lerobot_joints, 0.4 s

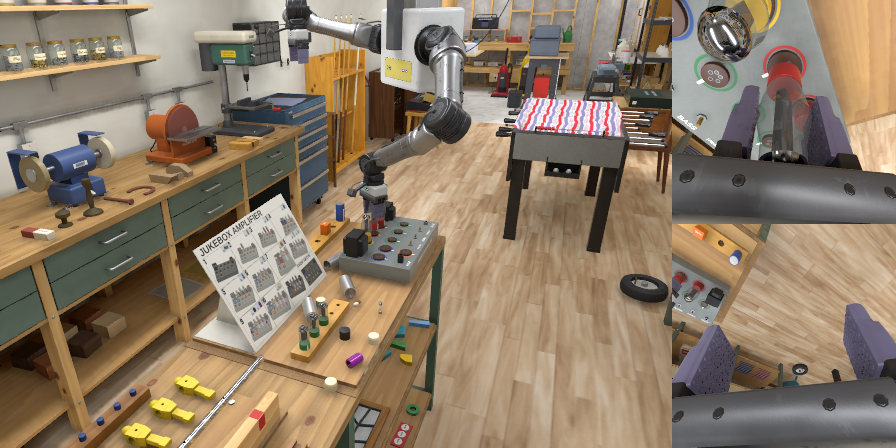R joints 106 45 -87 121 -73 96 -103, 415 -170 627, 0 0 -100, 0 -100 0, 94. L joints 46 55 -100 113 44 -62 82, 313 272 156, 0 1 -100, 16 -99 -1, 41. Torso joints 660. Base. Camera 988 1692 808, -32 -86 -41, -93 36 -2
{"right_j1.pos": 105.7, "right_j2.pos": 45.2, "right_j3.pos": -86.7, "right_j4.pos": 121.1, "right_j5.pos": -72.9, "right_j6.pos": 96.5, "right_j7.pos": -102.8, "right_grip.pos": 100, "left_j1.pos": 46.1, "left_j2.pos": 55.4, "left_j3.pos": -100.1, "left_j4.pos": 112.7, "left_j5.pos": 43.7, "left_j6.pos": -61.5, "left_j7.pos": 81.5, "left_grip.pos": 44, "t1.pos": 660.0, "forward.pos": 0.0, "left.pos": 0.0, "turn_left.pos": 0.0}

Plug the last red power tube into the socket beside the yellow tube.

{"right_j1.pos": 105.7, "right_j2.pos": 45.3, "right_j3.pos": -86.7, "right_j4.pos": 121.2, "right_j5.pos": -72.9, "right_j6.pos": 96.6, "right_j7.pos": -102.8, "right_grip.pos": 100, "left_j1.pos": 45.2, "left_j2.pos": 54.4, "left_j3.pos": -100.1, "left_j4.pos": 110.7, "left_j5.pos": 43.7, "left_j6.pos": -60.2, "left_j7.pos": 81.0, "left_grip.pos": 33, "t1.pos": 659.9, "forward.pos": -0.1, "left.pos": -0.1, "turn_left.pos": 0.0}
